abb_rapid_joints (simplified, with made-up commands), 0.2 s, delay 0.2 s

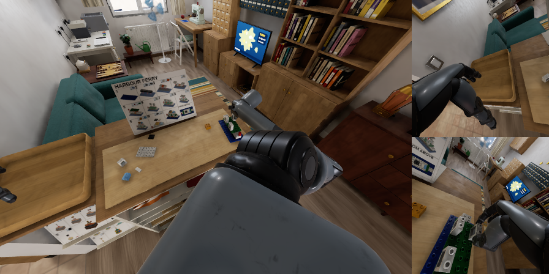R joints -39 38 34 110 30 -57 36, 278 -686 101, 3 -4 -100, 61 -79 5, 14, tips 17 25 123, 25 67 125, 6 45 63, -14 43 57. L joints 48 39 -34 115 35 -100 55, 597 107 312, 0 0 -100, -100 0 0, 96, tips 17 13 122, 29 -106 123, 6 -107 125, -18 -107 121. Torso joints 758. Base. Head -58 51. Camera 91 -65 657, 34 -53 -78, -85 -53 0
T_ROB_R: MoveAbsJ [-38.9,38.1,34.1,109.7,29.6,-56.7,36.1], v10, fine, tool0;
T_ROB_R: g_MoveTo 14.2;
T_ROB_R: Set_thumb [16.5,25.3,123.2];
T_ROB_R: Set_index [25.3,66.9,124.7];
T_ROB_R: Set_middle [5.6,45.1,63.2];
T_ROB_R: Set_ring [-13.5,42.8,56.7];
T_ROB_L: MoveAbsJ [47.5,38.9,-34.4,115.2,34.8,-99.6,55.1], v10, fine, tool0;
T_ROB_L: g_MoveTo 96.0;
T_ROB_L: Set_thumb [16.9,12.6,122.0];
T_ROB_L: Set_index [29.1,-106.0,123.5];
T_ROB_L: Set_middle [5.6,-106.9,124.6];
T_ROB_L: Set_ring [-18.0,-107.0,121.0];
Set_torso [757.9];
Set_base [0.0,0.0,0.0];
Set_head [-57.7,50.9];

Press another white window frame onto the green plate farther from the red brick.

T_ROB_R: MoveAbsJ [-38.5,37.7,33.4,108.8,29.1,-56.0,35.9], v20, fine, tool0;
T_ROB_R: g_MoveTo 0.1;
T_ROB_R: Set_thumb [21.5,53.3,114.2];
T_ROB_R: Set_index [23.3,39.8,113.6];
T_ROB_R: Set_middle [5.6,45.2,63.2];
T_ROB_R: Set_ring [-13.5,42.9,56.7];
T_ROB_L: MoveAbsJ [47.7,38.8,-34.5,115.1,34.8,-99.6,55.1], v10, fine, tool0;
